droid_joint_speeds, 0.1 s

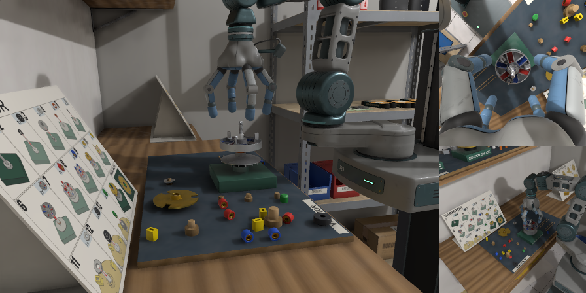R joints 20 -28 -17 120 1 77 7, 460 -24 1054, 1 0 -100, 100 1 1, 114, tips 0 -66 157, 67 0 157, 0 67 157, -67 0 157. Torso joints 572. Base. Camera 693 725 1154, -23 -94 -24, -97 24 -2

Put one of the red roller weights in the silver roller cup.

[-0.09, 0.00, 0.06, -0.05, 0.01, -0.01, 0.08, 0.38, 0.000, 0.064, 0.000, -0.059, 0.000, 0.000, 0.000, -0.059, 0.000, 0.061, 0.000, 0.000, 0.000, 0.000, 0.000, 0.00]
